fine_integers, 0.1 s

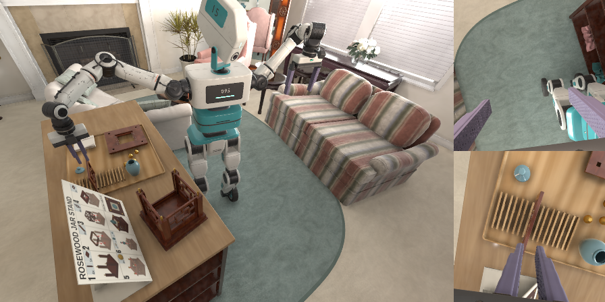R 192 -707 1001, 0 0 -100, -32 95 0, 20. L 298 324 1266, 0 0 -100, 0 -100 0, 128. Base. Camera 1061 -381 1716, -68 31 -67, 36 93 6
19237,-70667,100117,5042,-30970,-11,1998,29815,32435,126650,31406,-1,-1,12800,0,0,0

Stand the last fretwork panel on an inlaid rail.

16991,-71448,96517,2733,-31259,-15,1998,29790,32450,126658,31415,-1,4,12800,0,0,2
